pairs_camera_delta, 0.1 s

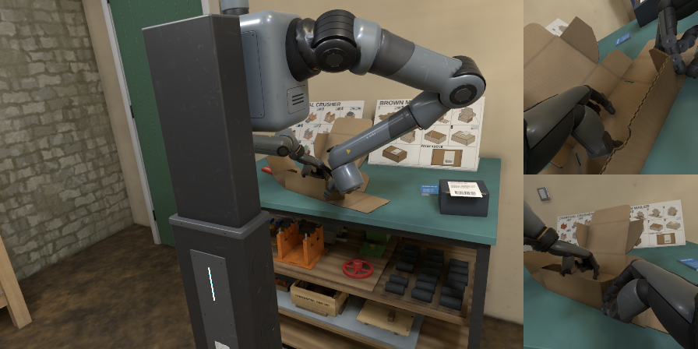R 231 58 1186, -35 53 77, 67 -43 60, 0, tips 17 31 124, 23 45 123, 6 44 75, -13 40 67. L 207 41 1330, 11 95 31, -97 16 -16, 34, tips 15 -11 123, 26 -78 124, 6 -44 73, -13 -40 65. Base. Camera 482, -10 -95 -30

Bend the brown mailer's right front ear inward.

R: position x=-2 y=+2 z=+3 rotation rx=-1.3 ry=-0.2 rz=+1.2 thumb thumb_x=+0 thumb_y=+6 thumb_z=+0 index index_x=+0 index_y=+5 index_z=+2 middle middle_x=+0 middle_y=+0 middle_z=+0 ring ring_x=+0 ring_y=+1 ring_z=+0 | L: position x=-2 y=+13 z=+2 rotation rx=-0.4 ry=-0.4 rz=+1.0 grip=-1 thumb thumb_x=+2 thumb_y=-2 thumb_z=+1 index index_x=+0 index_y=-3 index_z=+0 middle middle_x=+0 middle_y=+0 middle_z=+0 ring ring_x=+0 ring_y=+0 ring_z=-1 | base forward=+0 left=+0 turn_left=+0.0
